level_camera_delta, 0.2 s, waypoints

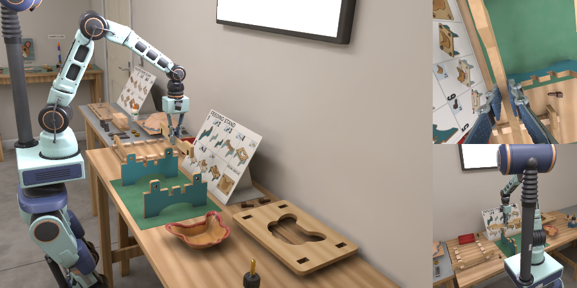R -147 577 1581, 0 100 1, -88 0 -48, 14. Base. Camera 768, 1 35 94, 100 -4 0

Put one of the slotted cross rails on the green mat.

R500500445499500500486
